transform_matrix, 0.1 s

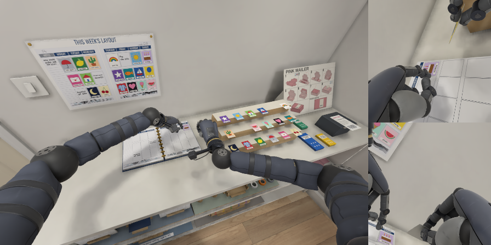R 615 -159 118, 74 10 -66, 66 -2 75, 0, tips 15 43 124, 16 53 125, 7 45 63, -10 43 56, -22 42 51. L 659 -37 49, 3 -3 -100, -74 67 -4, 0, tips 33 -78 95, 29 -110 122, 6 -41 64, -10 -37 59, -22 -38 54. Base. Head -9 42. Camera 133 -13 604, 73 -11 -67, -15 -99 0
right matrix: -0.061 0.665 0.744 0.615 0.995 -0.018 0.098 -0.159 0.079 0.747 -0.661 0.118; gripper: 0.000; thumb: 0.015 0.043 0.124; index: 0.016 0.053 0.125; middle: 0.007 0.045 0.063; ring: -0.010 0.043 0.056; little: -0.022 0.042 0.051
left matrix: -0.669 -0.743 0.026 0.659 -0.743 0.669 -0.026 -0.037 0.001 -0.037 -0.999 0.049; gripper: 0.000; thumb: 0.033 -0.078 0.095; index: 0.029 -0.110 0.122; middle: 0.006 -0.041 0.064; ring: -0.010 -0.037 0.059; little: -0.022 -0.038 0.054
base: 0.000 0.000 0.000
head: -0.155 0.735

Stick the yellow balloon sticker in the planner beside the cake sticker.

right matrix: -0.036 0.656 0.754 0.650 0.995 -0.048 0.088 -0.137 0.094 0.754 -0.651 0.086; thumb: 0.016 0.052 0.121; index: 0.018 0.043 0.121; middle: 0.007 0.044 0.063; little: -0.021 0.042 0.051
left matrix: -0.669 -0.743 0.026 0.659 -0.743 0.669 -0.026 -0.037 0.002 -0.037 -0.999 0.049; thumb: 0.032 -0.078 0.095; little: -0.022 -0.038 0.055
